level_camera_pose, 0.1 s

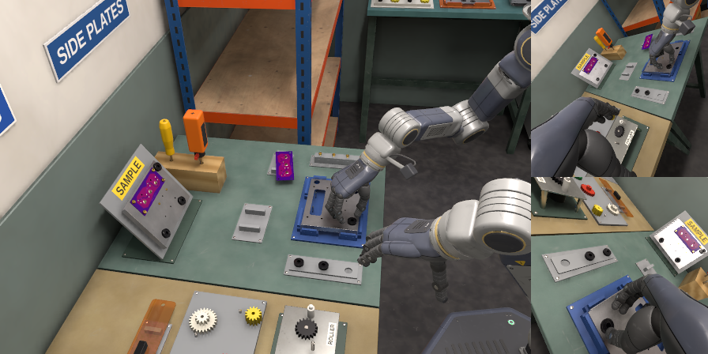R 152 815 849, 0 100 0, -96 0 -29, 27, tips 15 26 125, 24 67 126, 6 68 126, -10 42 63, -21 39 58. L 187 611 501, 0 100 0, 67 0 -74, 96, tips 15 12 123, 21 -106 124, 4 -106 125, -13 -107 122, -28 -104 102. Base. Camera 864, -3 63 78, 100 6 0
R538704462500600500404500471027t500500500i500500500m500500500r500500500l500500500 L547653375500600500567500426096t500500500i500500500m500500500r500500500l500500500 B500500500

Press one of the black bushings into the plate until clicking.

R537704462499600500402499479027r499500502l500500501
